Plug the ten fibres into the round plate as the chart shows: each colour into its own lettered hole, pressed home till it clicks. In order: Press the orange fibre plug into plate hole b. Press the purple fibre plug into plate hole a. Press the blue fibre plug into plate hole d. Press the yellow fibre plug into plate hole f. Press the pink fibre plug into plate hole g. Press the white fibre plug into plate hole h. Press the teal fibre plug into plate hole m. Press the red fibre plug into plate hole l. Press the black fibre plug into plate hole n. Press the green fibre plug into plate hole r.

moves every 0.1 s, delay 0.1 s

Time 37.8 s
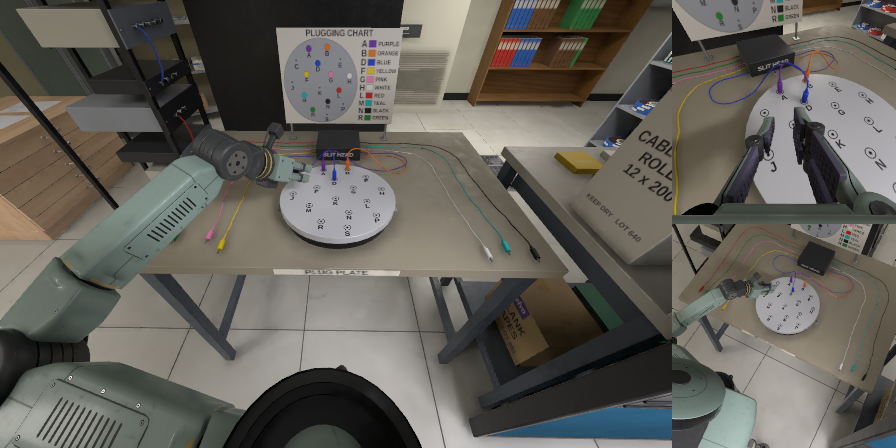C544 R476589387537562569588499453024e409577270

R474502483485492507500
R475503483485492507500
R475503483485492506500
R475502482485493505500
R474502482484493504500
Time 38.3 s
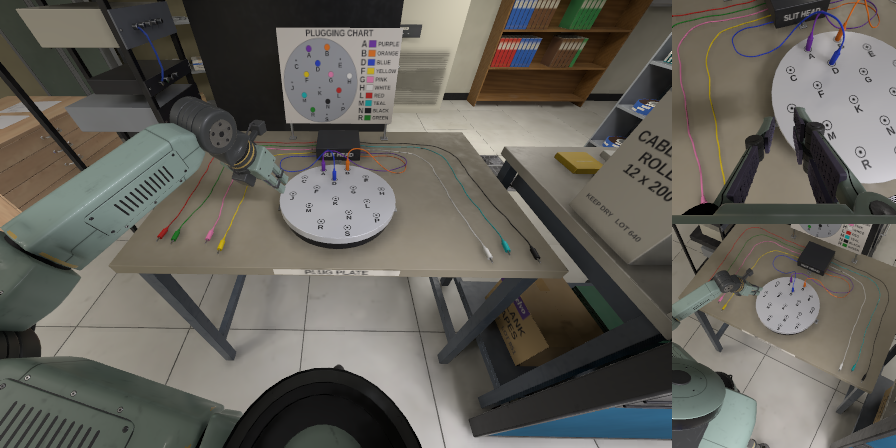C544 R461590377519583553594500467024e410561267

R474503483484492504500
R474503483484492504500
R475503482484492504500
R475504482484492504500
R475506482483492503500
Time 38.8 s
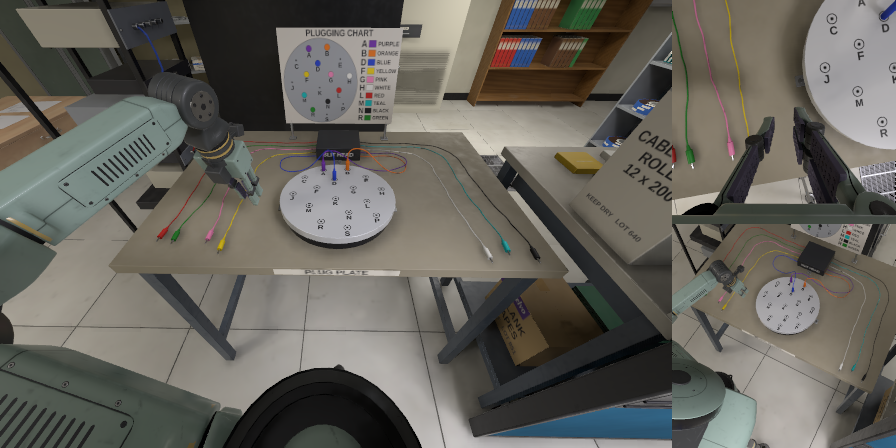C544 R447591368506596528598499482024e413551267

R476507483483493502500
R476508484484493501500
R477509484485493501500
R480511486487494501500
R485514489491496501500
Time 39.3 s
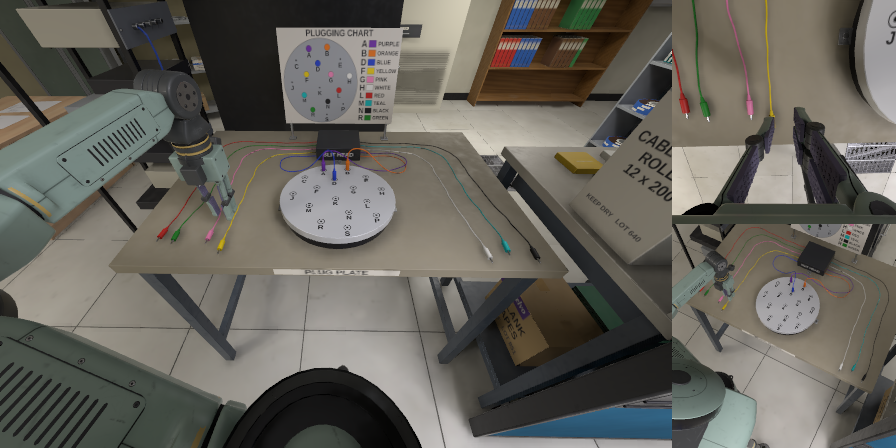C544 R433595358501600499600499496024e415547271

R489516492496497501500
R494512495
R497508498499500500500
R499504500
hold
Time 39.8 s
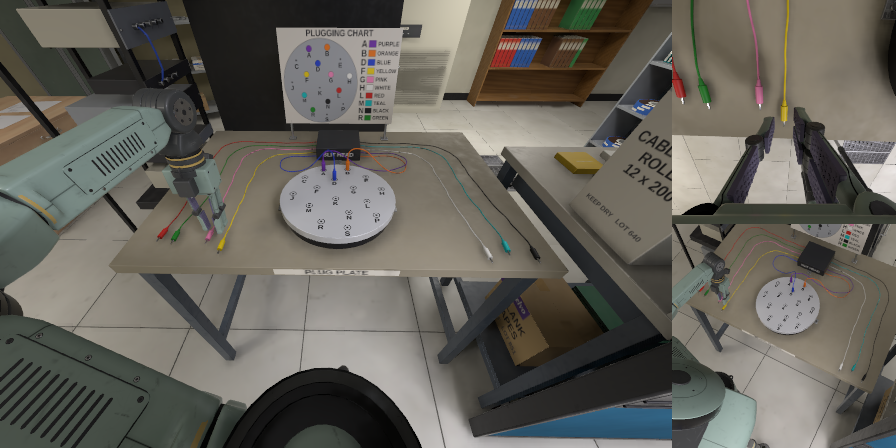C544 R428602354500599490600500501024e415549272

hold
hold
R501508501
R501516503500501500500
R500519504
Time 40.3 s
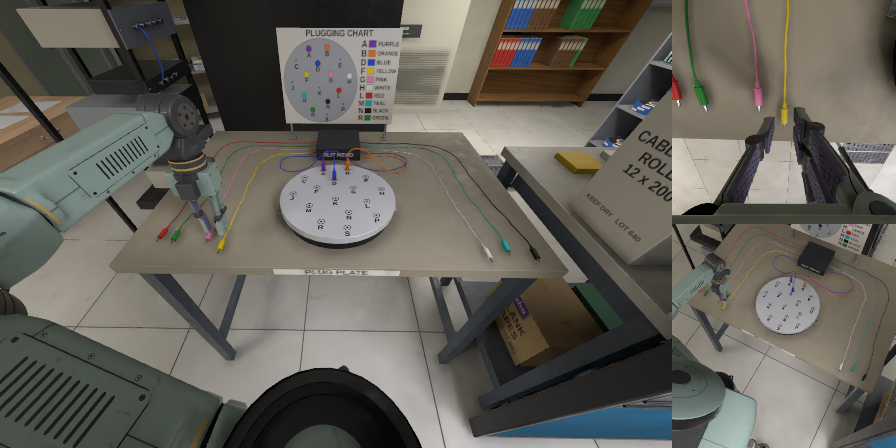C544 R428604355500599489600500500024e414549272

R500518503500501500500
R501516502
R500514501
R500512500
R500509500
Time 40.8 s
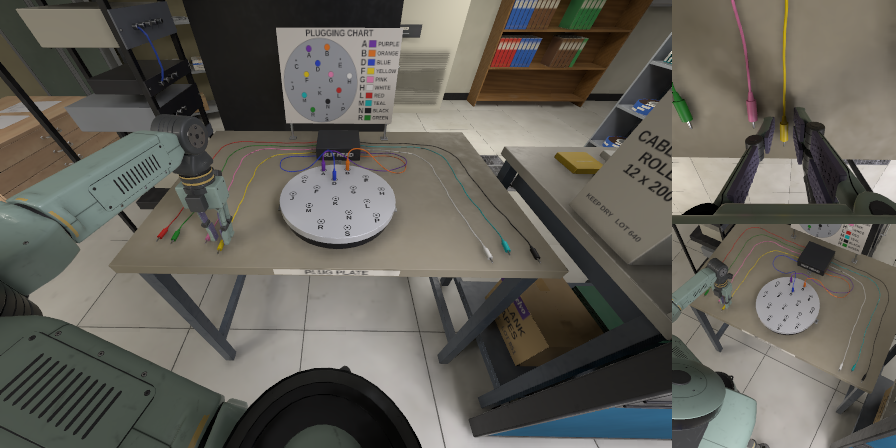C544 R428614356500599489600500499024e414554273

R500505500
R500503500
R500503500500500500476
hold
hold
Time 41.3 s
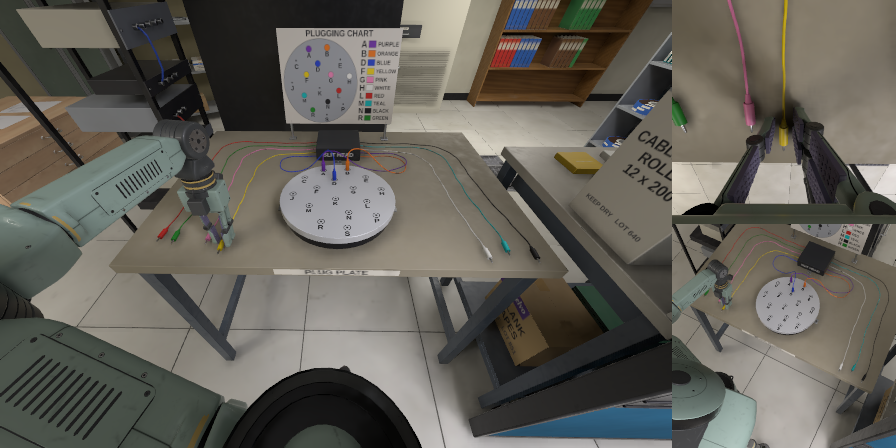C544 R428615356500599490600499499021e413555273

hold
R499502500500500501500
hold
hold
hold
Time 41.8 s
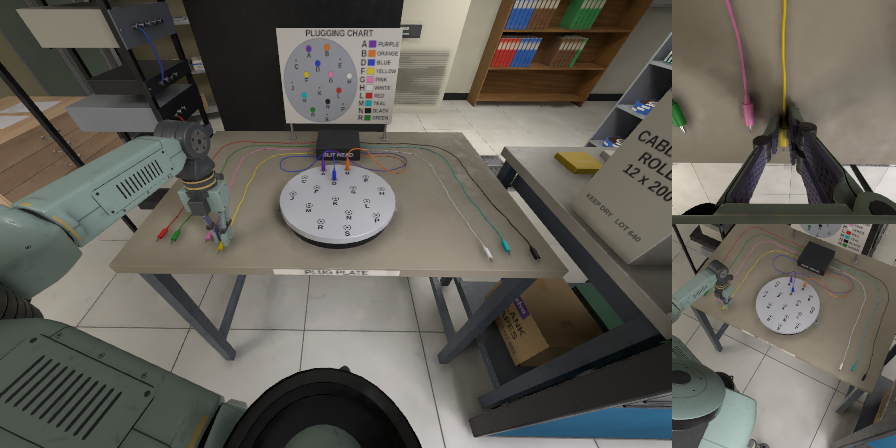C544 R428615356500599490600500498011e413555273

R499492500
R501482501502501500500
R505474504507504500500
R508474506511507499500
R510475509515508499500
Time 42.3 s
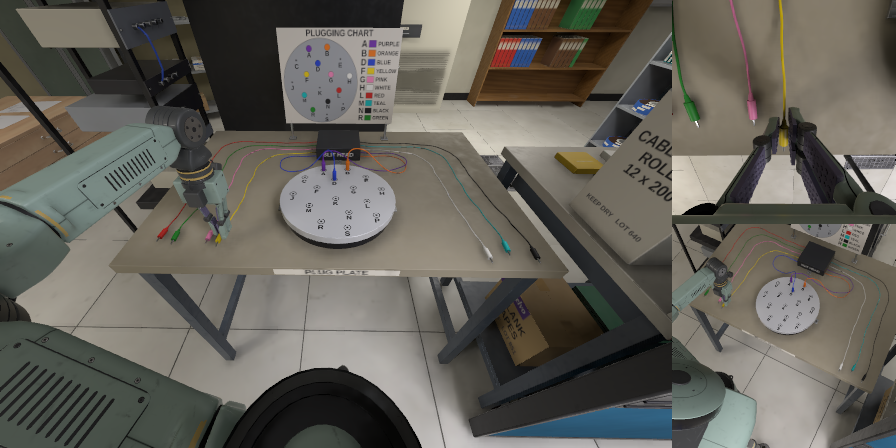C544 R430607357499600497600500495011e413552271

R513478510516509498500
R516481512516509497500
R518483513516509497500
R519485514516509497500
R520487515515509496500
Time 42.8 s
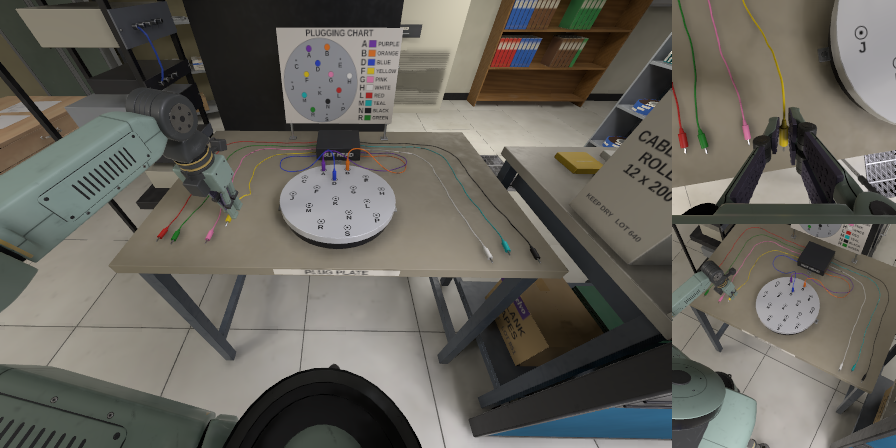C544 R438596363506596526597500477011e411553262

R521490515515509495500
R521491515515508494500
R522492515515508494500
R523493516515509494500
R522494516515509493500
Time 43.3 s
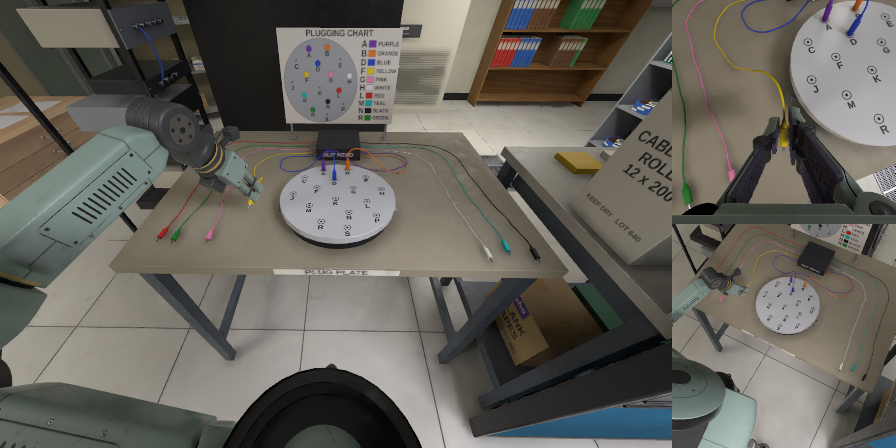C544 R450591372521584550592500462011e408563259

R523495516515509493500
R523495516515509492500
R523495515514509492500
R522496515514509491500
R523497516514509491500
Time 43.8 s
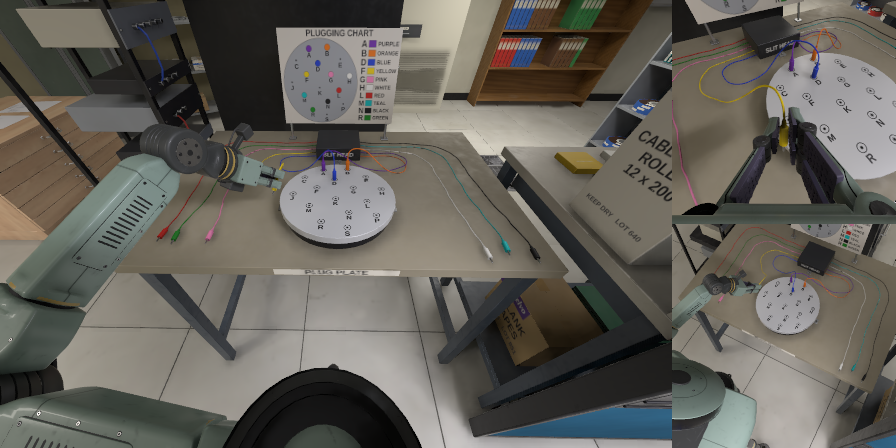C544 R463588380542564565584499446011e407579261

R523498516513509491500
R524498515513509490500
R523499515512509489500
R522501514511509489500
R521503513510508490500
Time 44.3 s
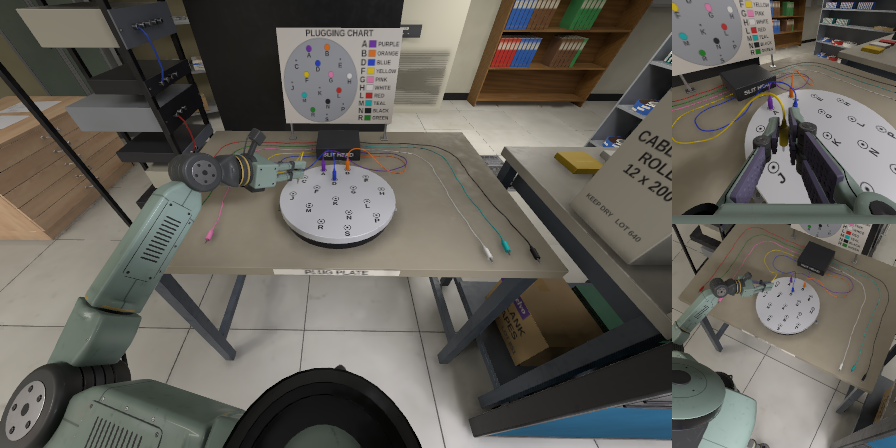C544 R476587389564538567573499432011e411600268

R518505512509506491500
R516509510507505494500
R513512508504503496500
R507511505
R502508502
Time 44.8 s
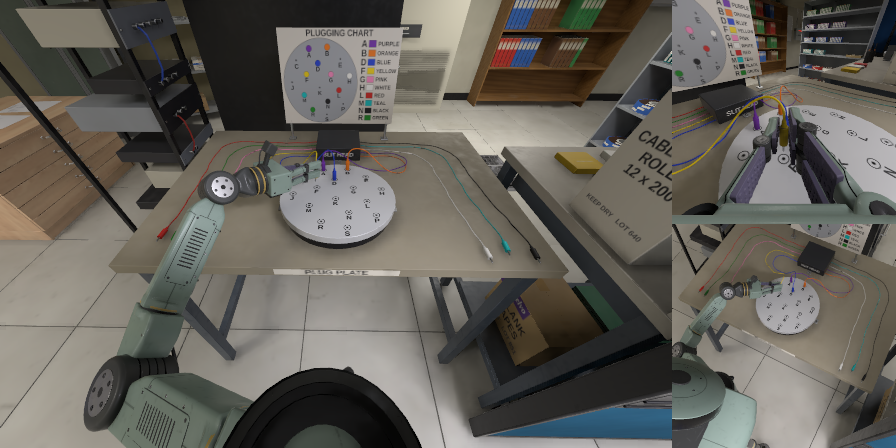C544 R485591394574521564566499425011e419616275

R500504500
R500502500
hold
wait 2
R500503500
R500506500
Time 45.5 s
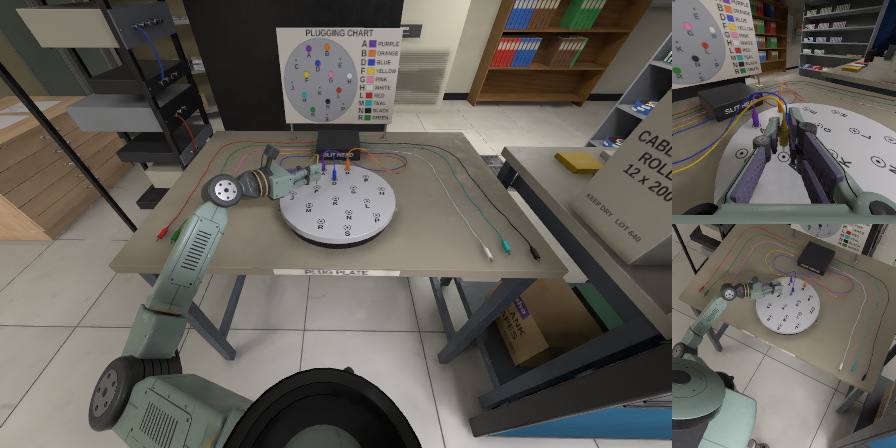C544 R485593395574521564566499425011e420617275

R500507500
R500505500
R500504500
R500505500
R499505499
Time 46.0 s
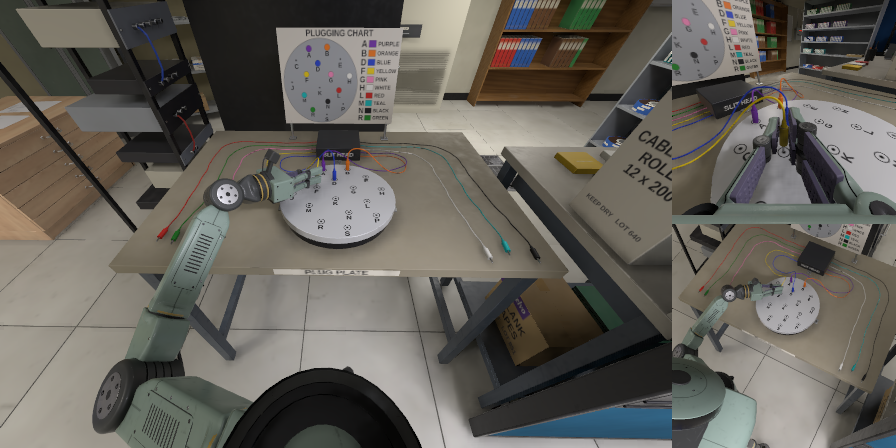C544 R485596395574521564566499425011e421619274

R498505498
R498507498
R498509499
R499509500
R499511500
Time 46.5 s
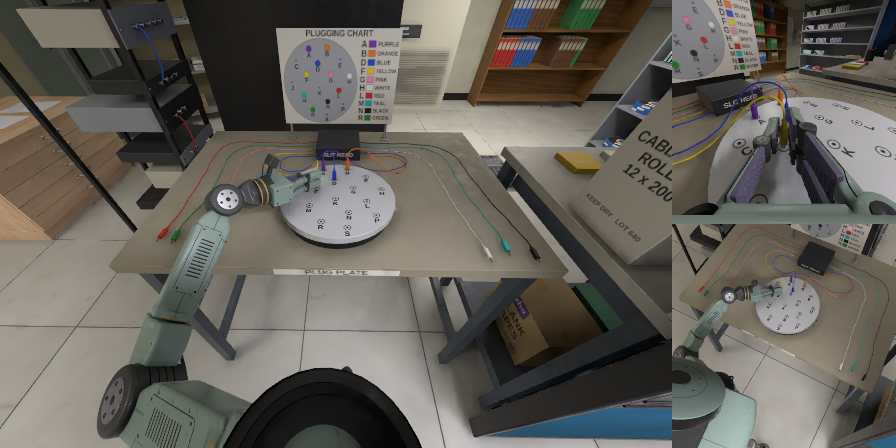C544 R485598394574520565566499425011e422621273

R499511500
R499509500
R500508501498500501500
R500507501
R500504501
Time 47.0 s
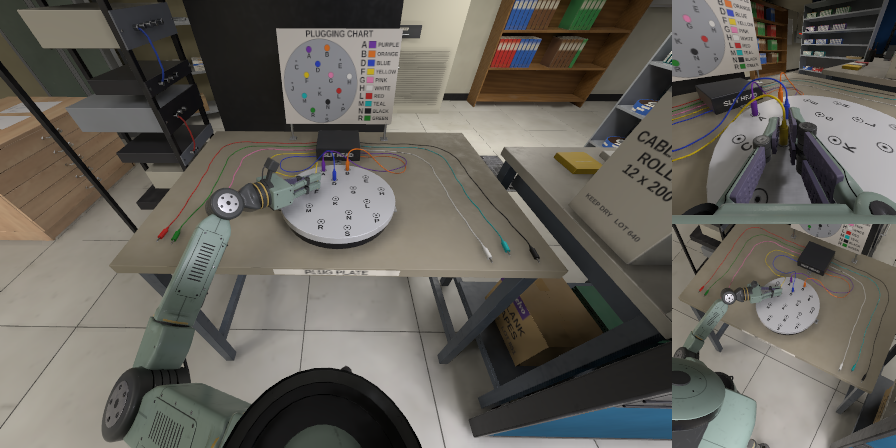C544 R485600394574519565566498425011e422623273

R500500500
R500499500
hold
R499498500
hold
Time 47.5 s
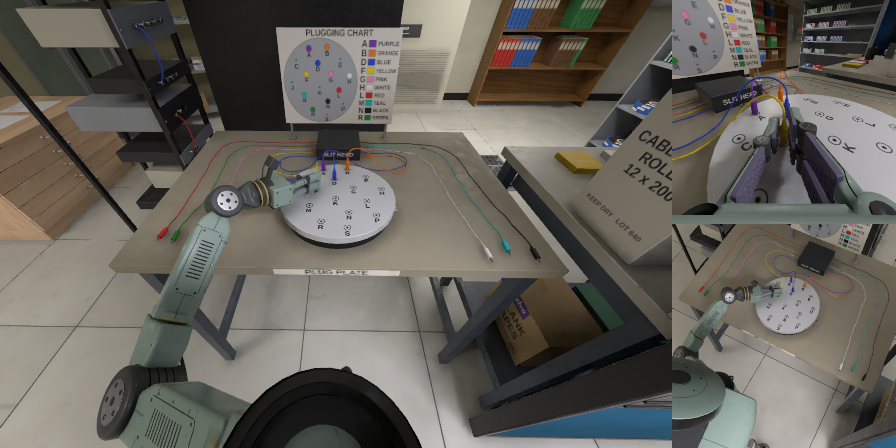C544 R485599394574521564566498425011e421621273

hold
R499499500501500500513
hold
R500500500
hold
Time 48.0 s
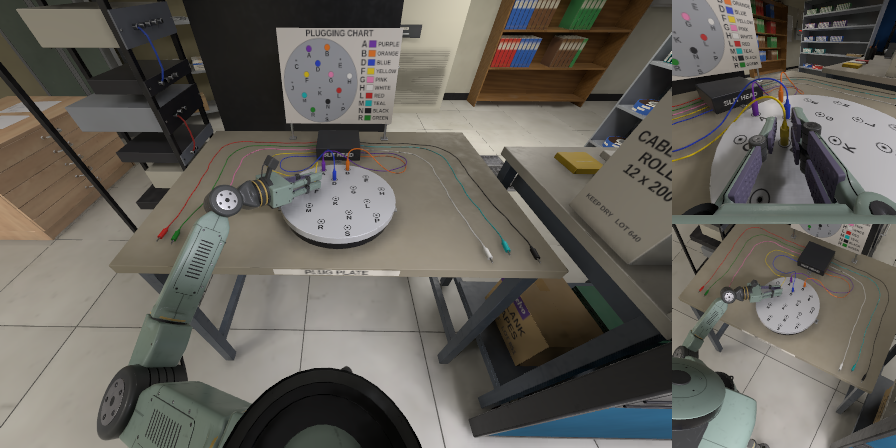C544 R484599394574521564566498425022e421621273

hold
hold
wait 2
R494494495499500500500
R489487490498499501500
R488481489496496505500
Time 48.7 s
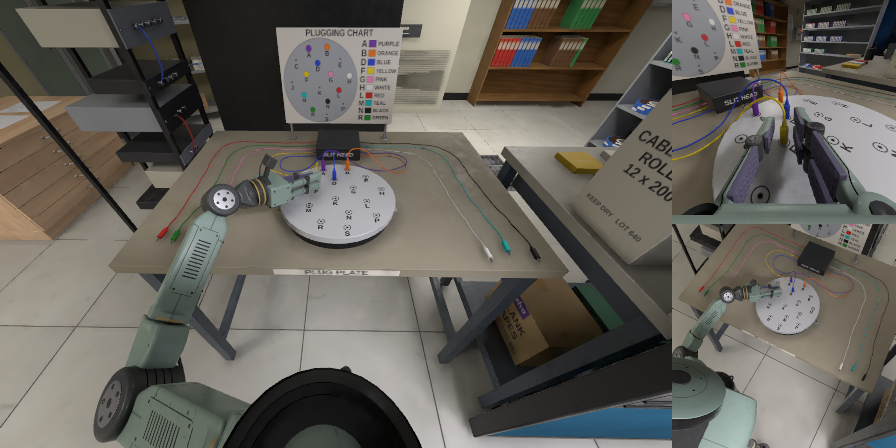C544 R483597392574521564566498425024e421621272

R488480492492494509500
R484484492490492511500
R479490490489491511500
R476495489488491510500
R476498490487492510500
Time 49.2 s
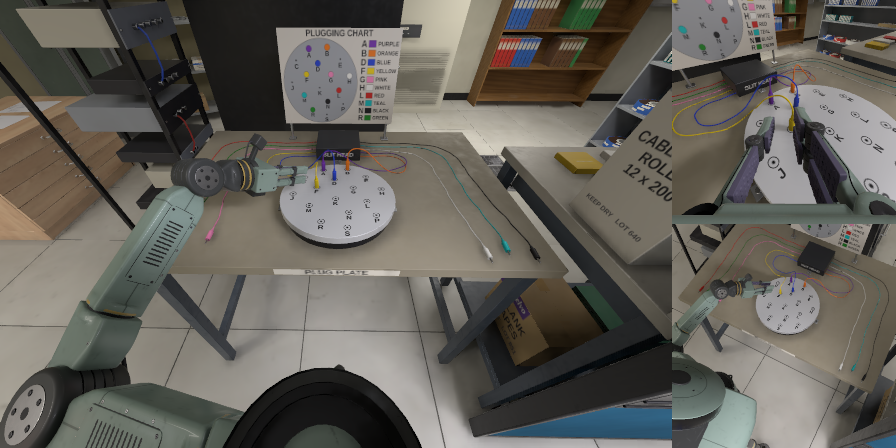C544 R473589387559544568576499435024e411600267

R475500490487492510500
R476500490487492509500
R476501489487492509500
R476501489487492508500
R475502489486491508500
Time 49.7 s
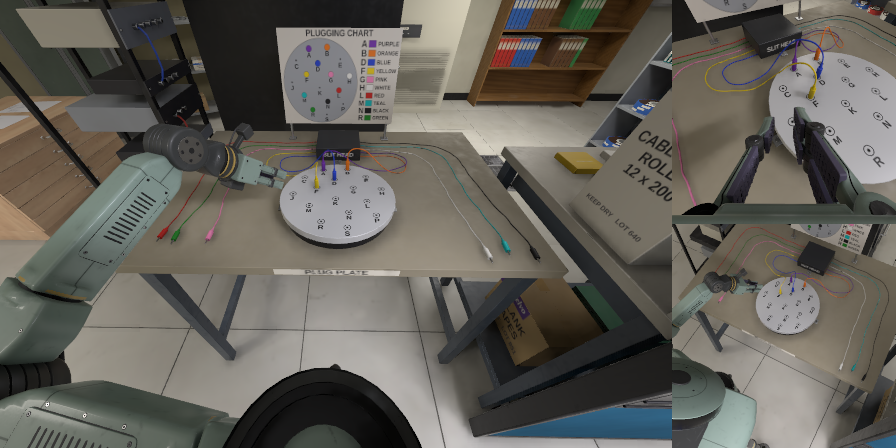C544 R460589381538569562586499448024e408579263

R475502489485491508500
R475502490485492507500
R476503490485492507500
R475503489485491507500
R476503488485491506500
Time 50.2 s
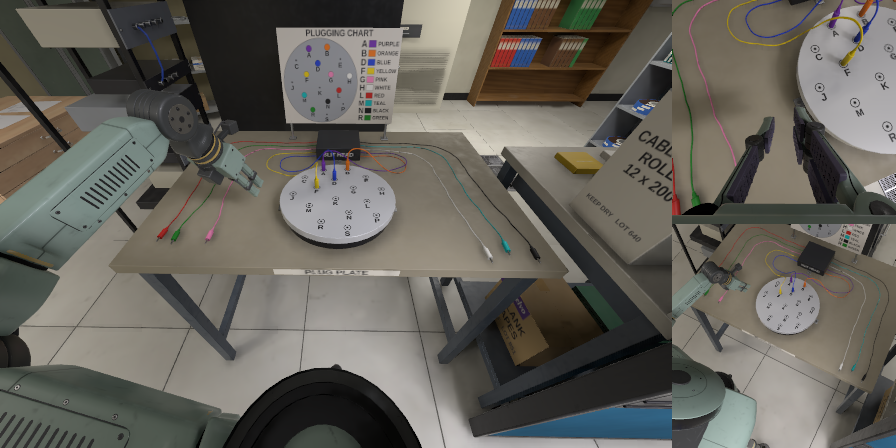C544 R446590375518588545593499464024e409562264

R476503489485492505500
R476504489485492504500
R476505489484491504500
R476505489484491504500
R477506489484492503500
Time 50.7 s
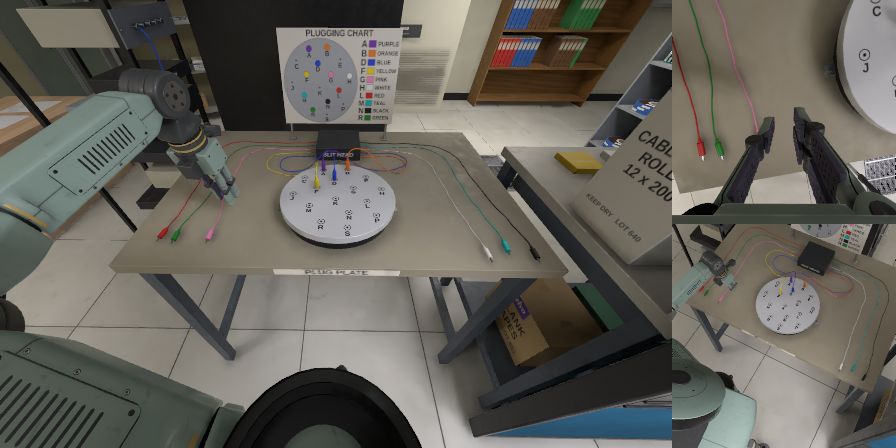C544 R432592369505598519598499480024e413552270

R477508489484492503500
R479509491486492503500
R482510491487493502500
R486513493491496501500
R489514495495498501500
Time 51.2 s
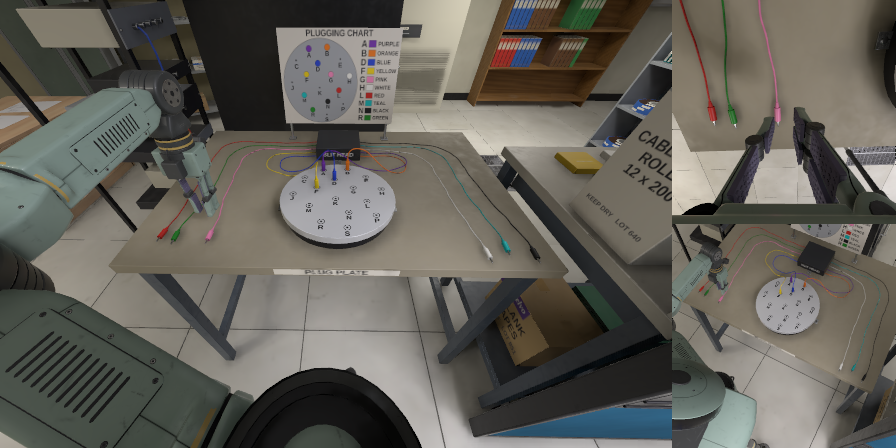C544 R421597364500600492600500494024e417548278

R493512497
R497508499
R499505500
hold
hold
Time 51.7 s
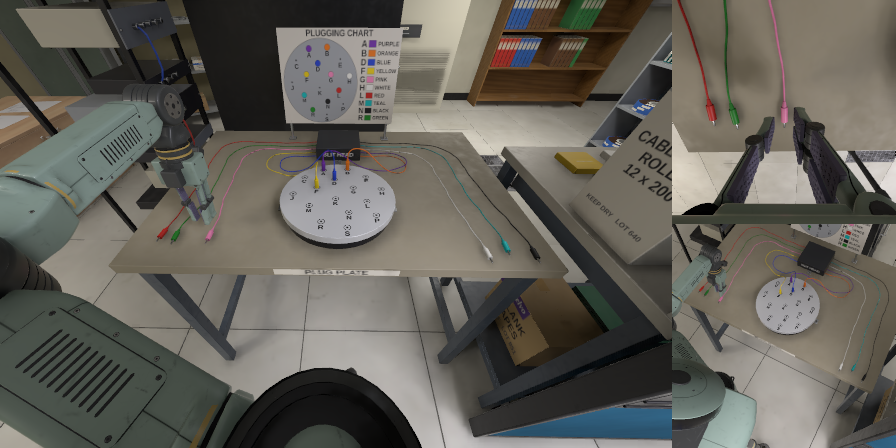C544 R418602363499599490600500495024e417550279

hold
R500508501
R500515502500499500500
R500518502
R501518502
R501517501
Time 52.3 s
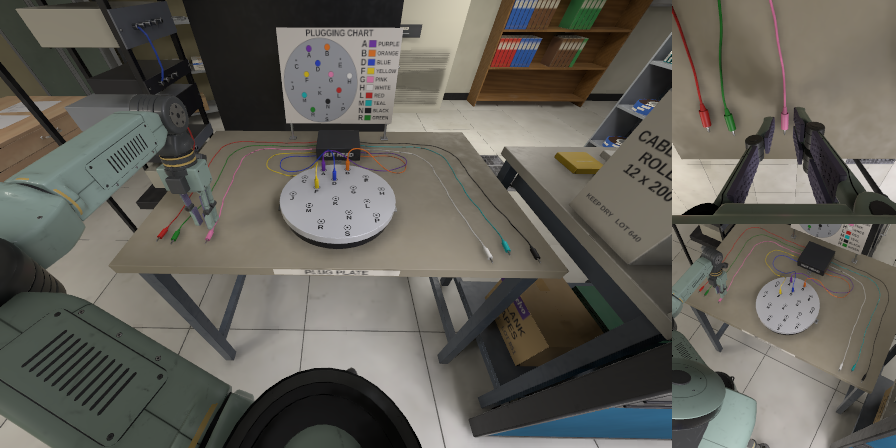C544 R418607363499599490600500496024e416553280

R500515501
R500511500
R500509500
R500506500
R500503500
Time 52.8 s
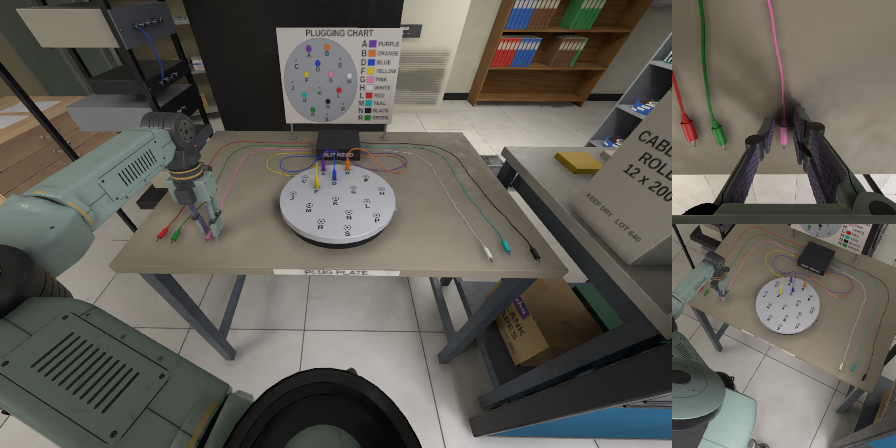C544 R418615364499599490600500496024e415556280

hold
R499503500500500500476
hold
hold
R499503500
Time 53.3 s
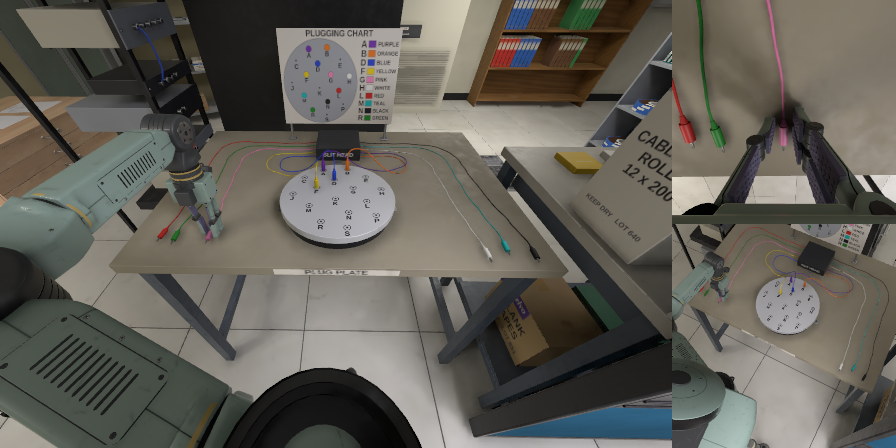C544 R418615364500600490600500496020e415557280

hold
hold
hold
hold
R500492500
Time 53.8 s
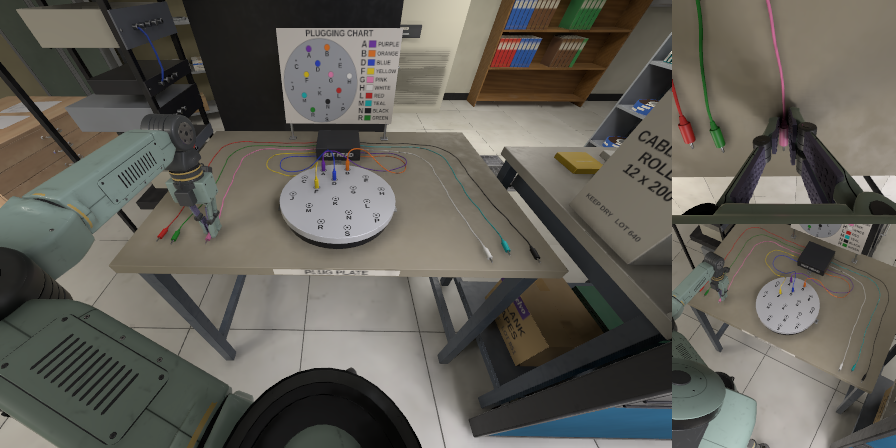C544 R418615364500600490600500496011e415557280

R501480501501500500500
R505467502506502499500
R508460503512504499500
R515459506516506499500
R522463508516507498500
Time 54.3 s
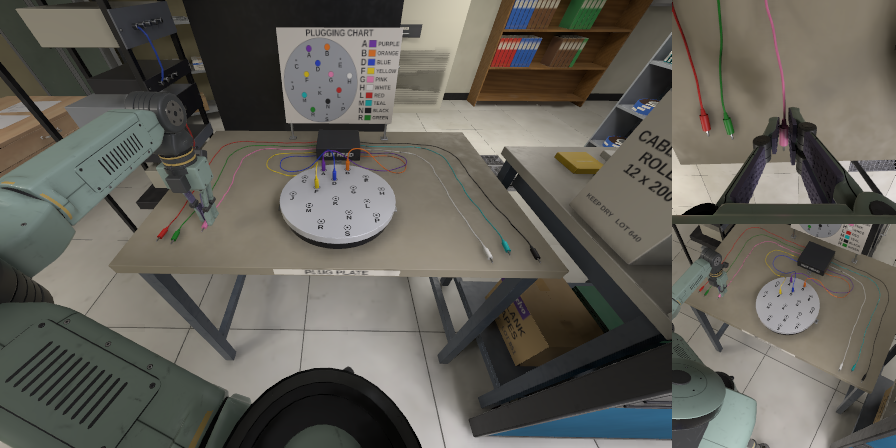C544 R420602365500600500600500493011e415551275

R529468510517507498500e495500482
R534474512518506497500
R538482513518506496500
R541488514518507496500
R542494514517507496500
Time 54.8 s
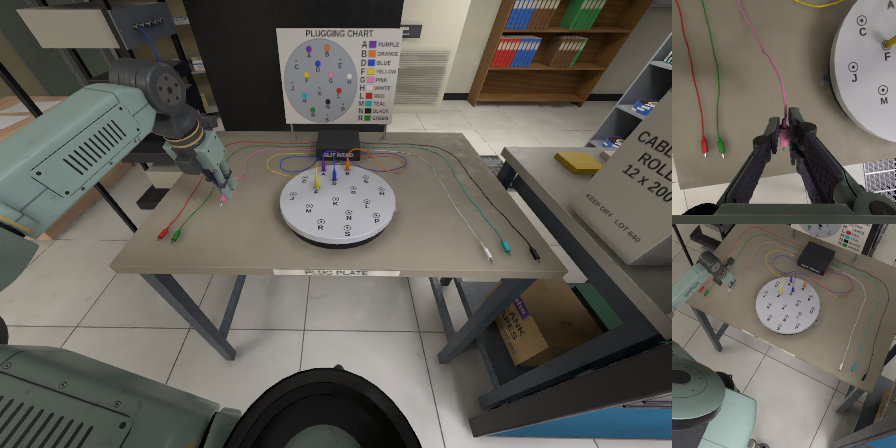C544 R437586370506595532598500481011e412551266

R544497515517507495500
R544498515517507494500
R543499514517507494500
R543500514518507494500
R542500514517506493500
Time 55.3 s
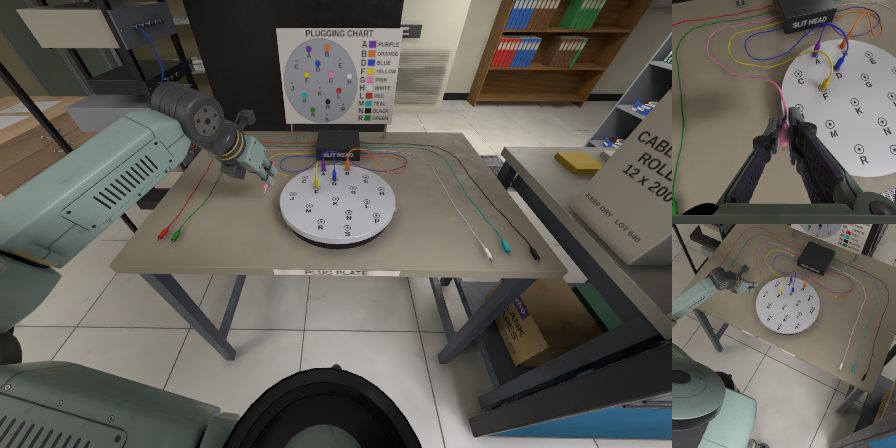C544 R461584378520579558595500468011e410560264

R543500514517507493500
R544500514517507493500
R544501514517507492500
R544501514516507492500
R544503513516507491500
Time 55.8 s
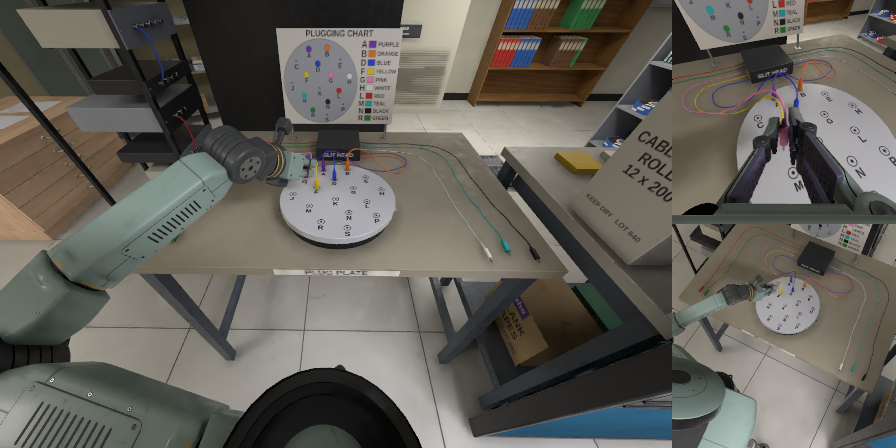C544 R485584385537553576590500456011e409574269

R542505513516506491500
R538509512514506492500
R535513510512505493500
R527516508508503495500
R518516505504502498500
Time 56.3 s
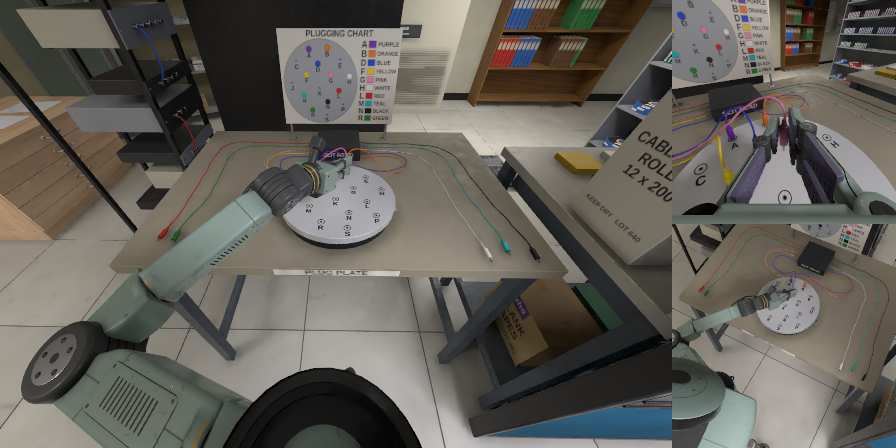C544 R507587392553525581584499446011e415598279

R509513503
R503509501
R500505501
R500502500
hold
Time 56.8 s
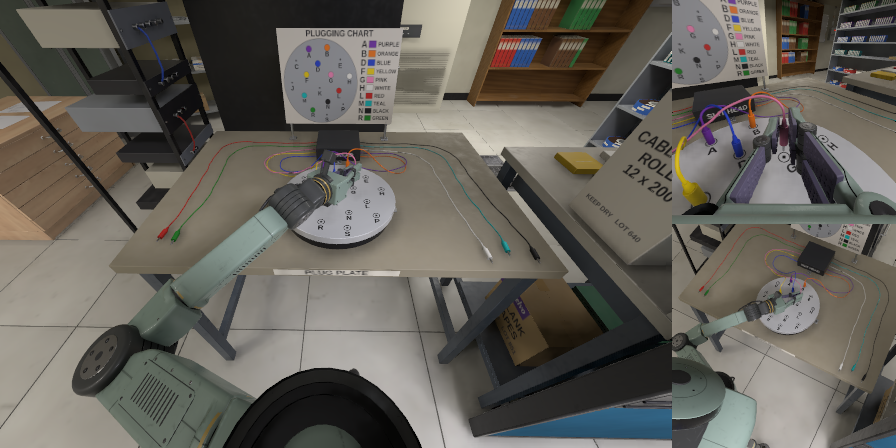C544 R512593393554521581583500444011e418607282

R500501500
hold
hold
R500503500500500499500
R500506500499500498500
R499506500
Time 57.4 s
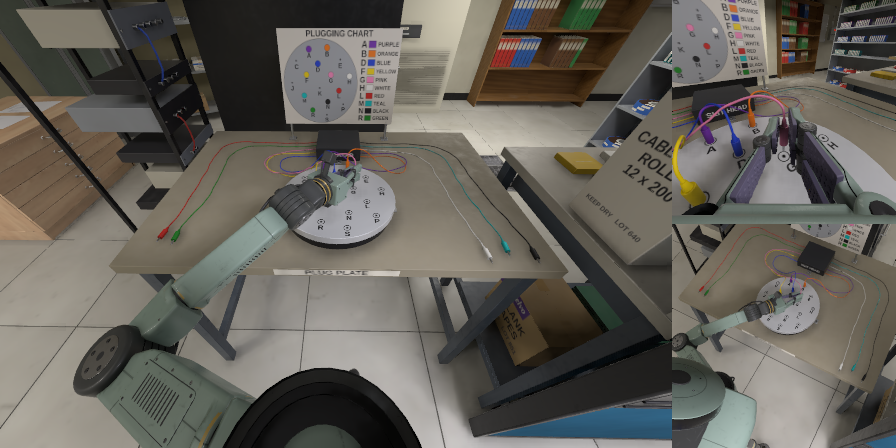C544 R512594393555521581583499444011e418608281

R500505500
R500504500
R500504500
R499505499e499500498
R498505498
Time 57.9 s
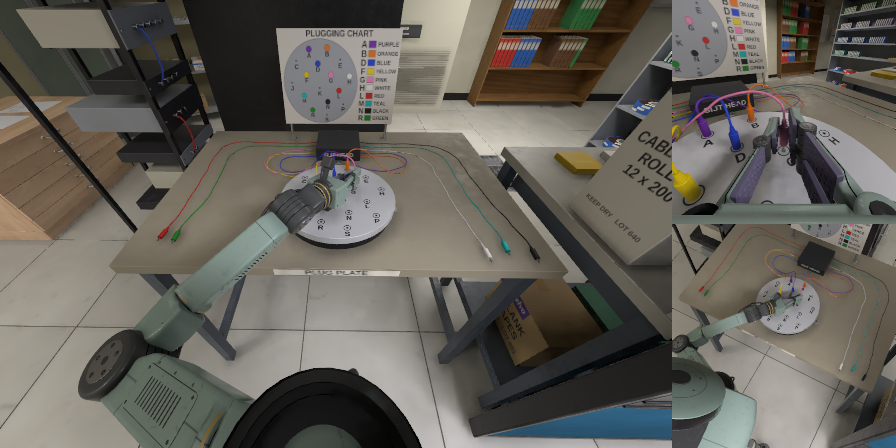C544 R512597393555521581583498444011e419610280

R498508498
R499510498
R499511499
R499510500
R500510500
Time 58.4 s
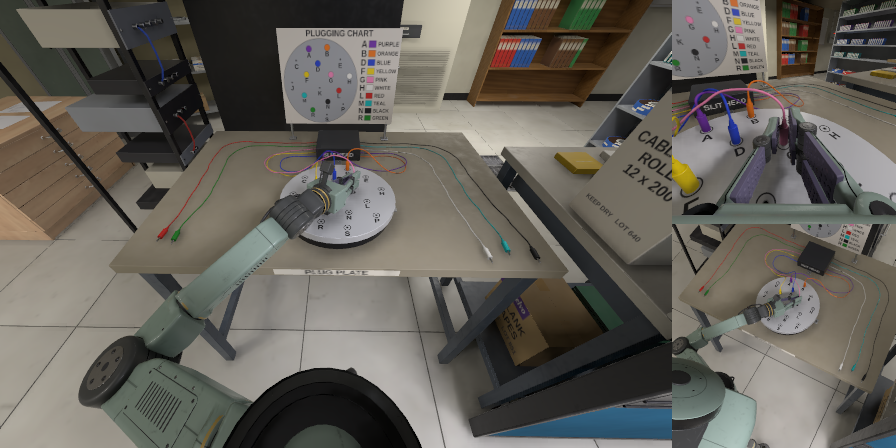C544 R511599393555519581583498444011e419612279

R500509500
R500507500
hold
R500503500
R500500500
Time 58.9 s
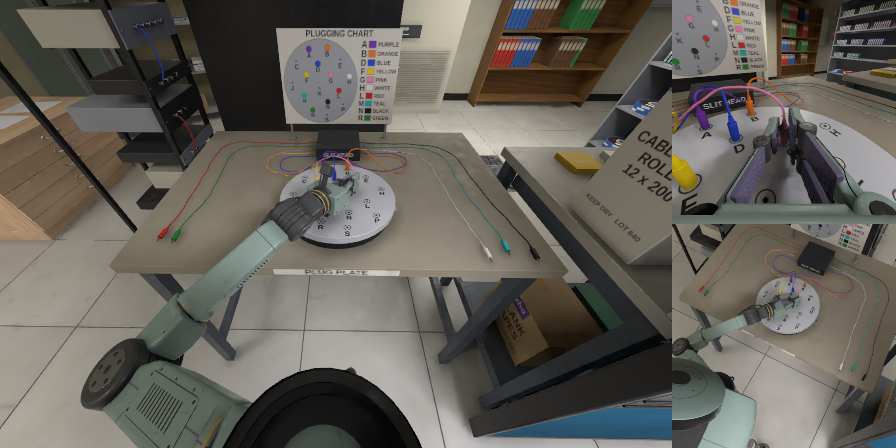C544 R511600393555519581583498444011e419613278

R499499500
R499498500
hold
hold
R499498499501500500513
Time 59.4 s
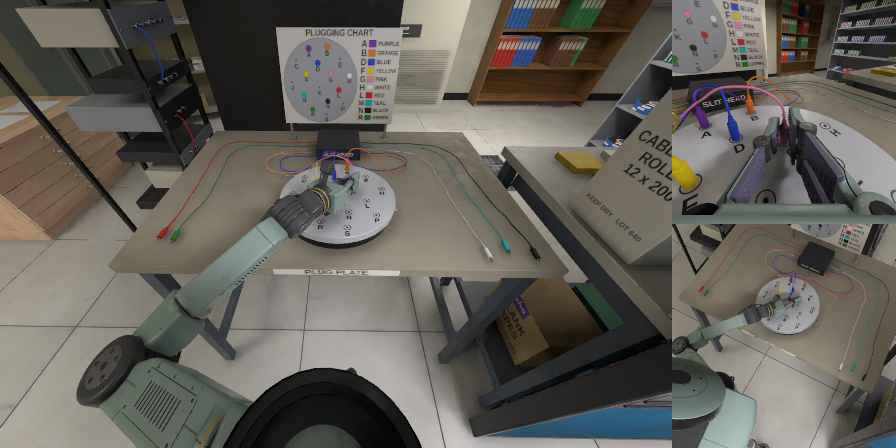C544 R511599392555521581583498444011e418611279

hold
hold
hold
hold
hold
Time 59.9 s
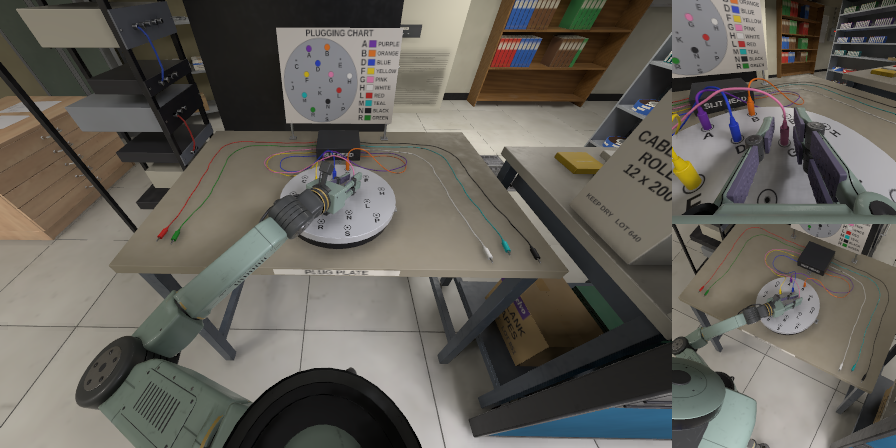C544 R511599392555520581583498444024e418611278

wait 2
R496494494499499500500
R493486487498499501500e492485492
R499478485495498504500e491472502
R509476485490496507500e494461518
R522483484486494508500e502457533
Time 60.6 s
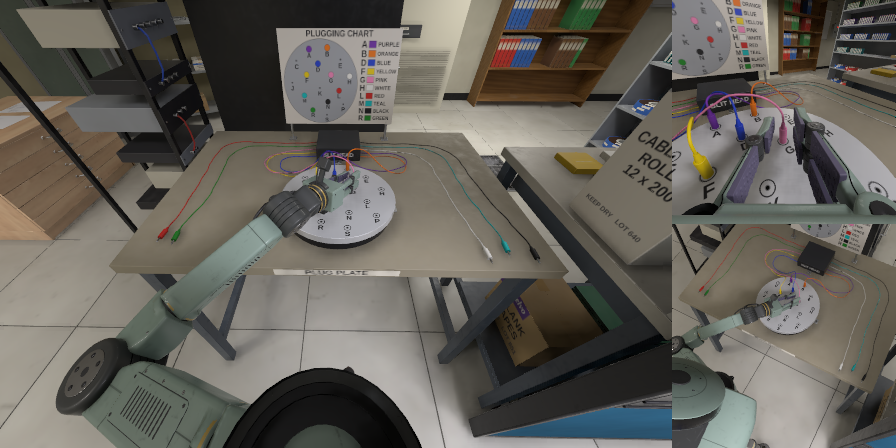C544 R510594388553525581584498446024e416605277

R532492483484493508500e510456543
R536498483484493508500e517455547
R537500483485494508500e524453547
R537500484484494508500e532453547
R537502484483493508500
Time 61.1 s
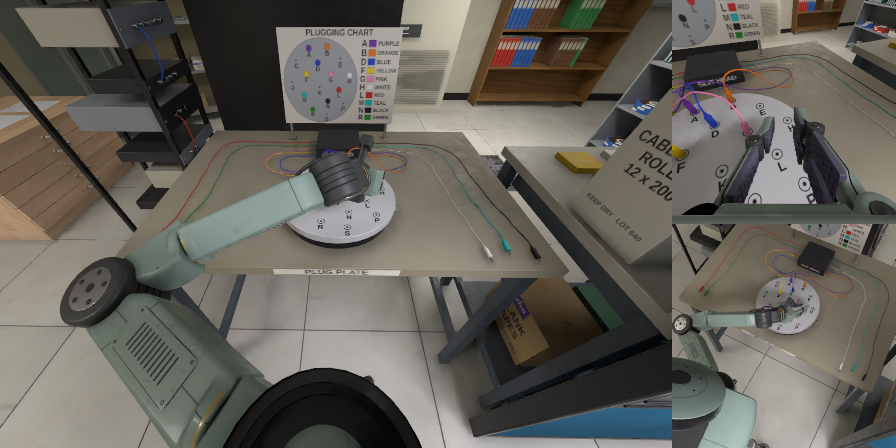C544 R526588378537554576590498457024e423580299

R537503483483493507500
R537503483484494506500
R537502484484494506500
R537502484483494506500
R538502483482494505500
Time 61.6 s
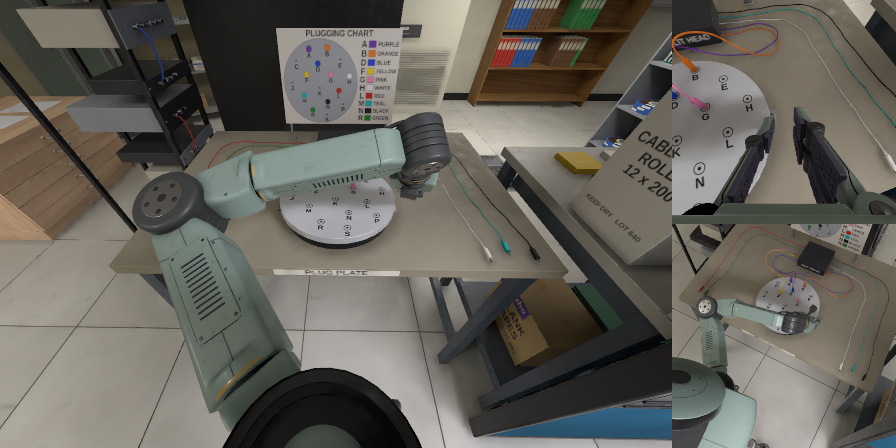C544 R546590369519579558595499469024e447561321

R536502483483493504500
R537502482483493504500
R537502482483494504500
R538503483483494503500
R538504483482494502500
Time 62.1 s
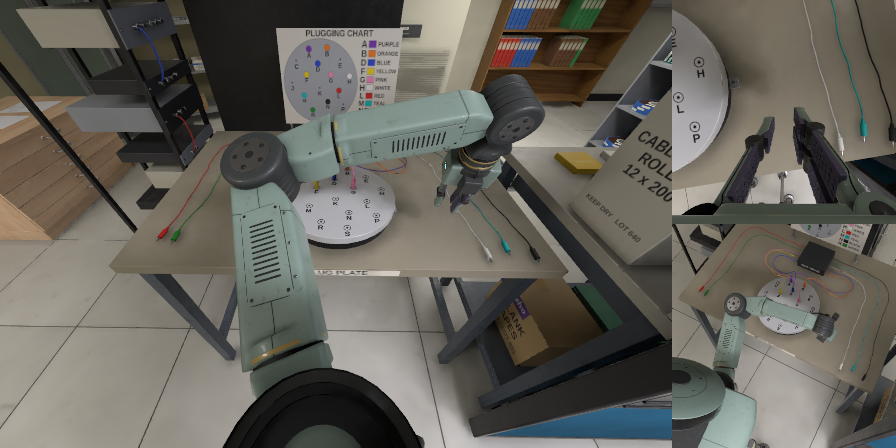C544 R567591359506595531598500482024e475553332

R538506483482494502500
R536508484483494502500e541497502
R533510485485494501500e536498500
R529511486487494500500
R522515490491497500500
